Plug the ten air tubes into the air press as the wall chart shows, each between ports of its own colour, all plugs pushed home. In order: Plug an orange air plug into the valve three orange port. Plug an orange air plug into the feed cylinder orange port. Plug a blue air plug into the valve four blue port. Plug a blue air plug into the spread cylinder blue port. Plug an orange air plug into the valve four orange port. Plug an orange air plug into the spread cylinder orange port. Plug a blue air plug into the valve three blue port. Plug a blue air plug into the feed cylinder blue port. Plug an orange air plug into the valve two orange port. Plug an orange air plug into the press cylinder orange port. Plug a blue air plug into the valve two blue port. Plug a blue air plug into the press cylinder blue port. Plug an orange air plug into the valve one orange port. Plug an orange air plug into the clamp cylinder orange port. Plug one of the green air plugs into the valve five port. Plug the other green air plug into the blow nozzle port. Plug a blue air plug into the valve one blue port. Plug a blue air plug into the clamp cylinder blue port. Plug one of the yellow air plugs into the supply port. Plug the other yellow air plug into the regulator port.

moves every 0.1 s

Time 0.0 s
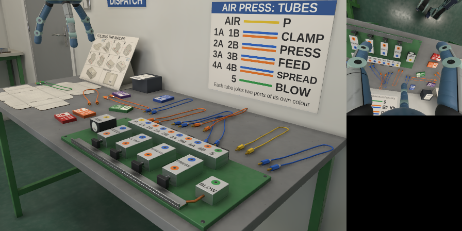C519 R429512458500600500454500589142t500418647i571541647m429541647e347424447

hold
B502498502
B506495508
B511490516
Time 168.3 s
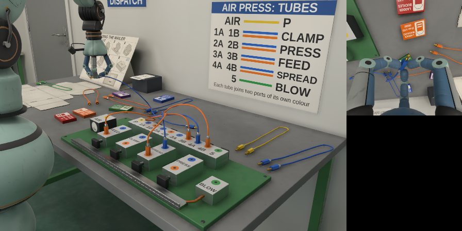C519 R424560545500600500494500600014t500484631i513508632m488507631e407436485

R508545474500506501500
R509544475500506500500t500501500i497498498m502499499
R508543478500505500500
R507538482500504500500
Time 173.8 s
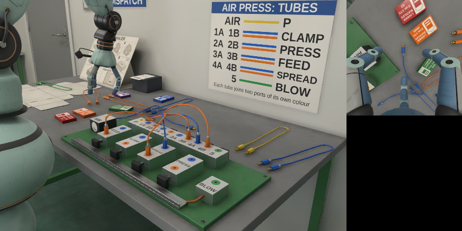C519 R430564531481598498538510592092t500441647i543525647m455526647e415437483

R502488501497510506500t500508500i490494500m510495500
R503488500496511506500t500509500i490494500m510494500
R503488500496511506500t500509500i490494500m510494500
R503489500496510506500t500509500i489494500m511494500
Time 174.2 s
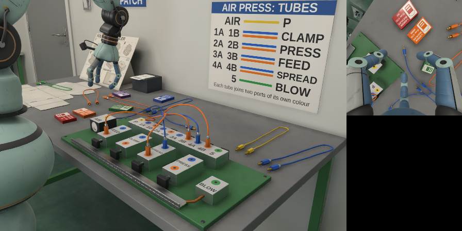C519 R430558531471596496551519584067t500452647i532519647m466520647e417436481

R505490500496511506500t500511500i489494500m511494500
R506491500495511506500t500512500i489493500m511493500
R507496500495510506500t500513500i495497500m511494500
R507502500495510506500t500513499i495497499m506497499
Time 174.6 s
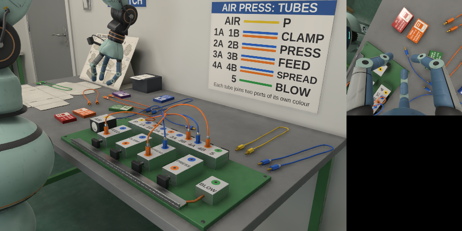C519 R433555531462592495562529573040t500466647i522513647m479512647e420438482

R507506500495510506500t500513499i496498499m505497499
R507509500495510506500t500504499i494497498m505497498
R505511500494510506500t500509496i484491493m515491493
R503512500494510506500t500502499i497498499m503498499
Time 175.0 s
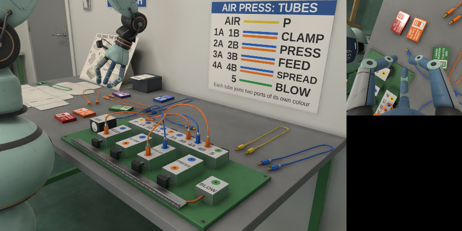C519 R435559531453588494569542560019t500477645i512507643m488507644e426443485

R502513501494509505500t500512496i489493494m511493494
R502513500494509505500t500499503i508504504m492504504
R502513500494510505500t500500502
R502513499493510506500
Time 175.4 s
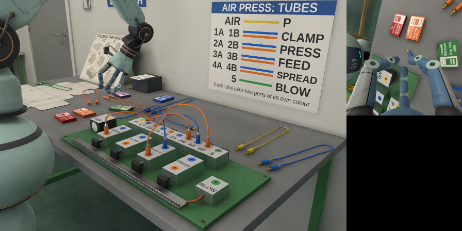C519 R436565531444583493573553544022t500479646i516509646m484509646e431450489

R501514500493509506500
R501514500493509505500
R501514500493509505500
R501515500493508506500
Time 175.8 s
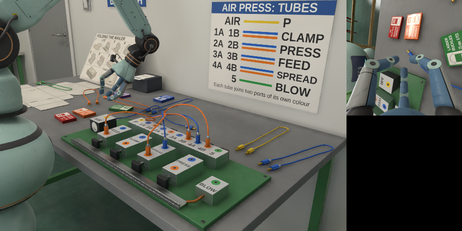C519 R436571531436577492572563528026t500479646i518510647m482510647e437457492

R501516500492508505500
R500517500492508505500
R500517500493507505500
R501518500494506504500
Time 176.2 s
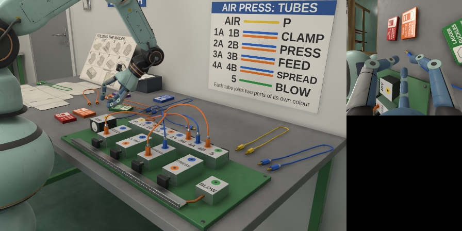C519 R436578531430570491569571512026t500479646i518510647m482510647e442466495

R501519500496504502500
R500517500
R499510500
R500503500
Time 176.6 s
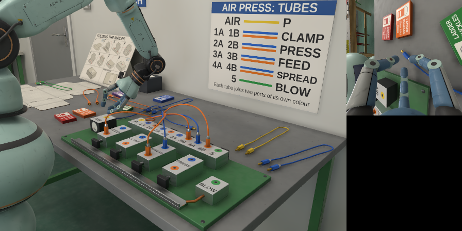C519 R436584531429569491569572509026t500479646i518510647m482510647e444472497

hold
hold
R492505499
R486510498
R487512498500500499500
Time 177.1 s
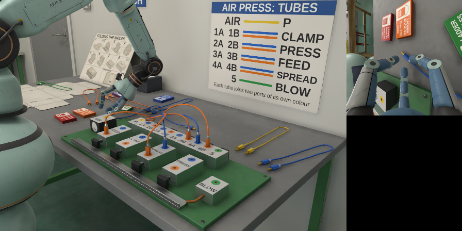C519 R433586530429569491569572509026t500479646i518510647m482510647e444473498

R492513499
R495512499
R497510499
R498508500
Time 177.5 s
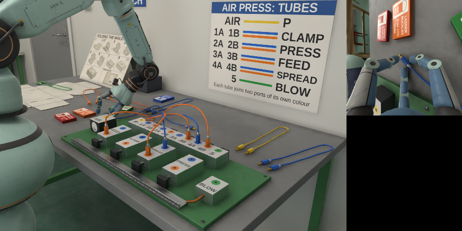C519 R430591530429570491569571509026t500479646i518510646m482510647e443475500

R498507500
R498506500i501503501m500503501
Rm499505501
Ri501506502
Ri502507502m499507502
Rt500504500i491499501m509499501
